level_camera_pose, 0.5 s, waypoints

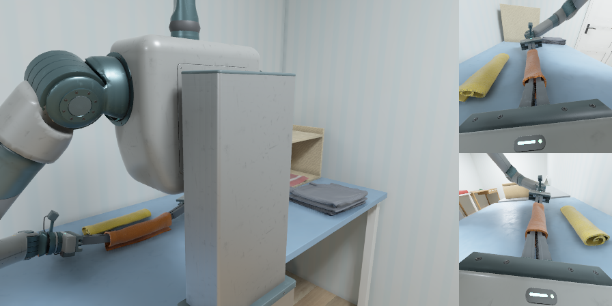R -247 526 1159, -64 23 -73, -70 22 68, 5. L -395 526 1011, 74 23 64, 68 -22 -70, 5. Base. Camera 563, 0 22 98, 100 -1 0
R438631540436523427430522568005 L401631503574523564568478430005 B500500500

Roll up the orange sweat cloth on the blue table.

R435633543435523427430519569004 L398633506573523565569481430005
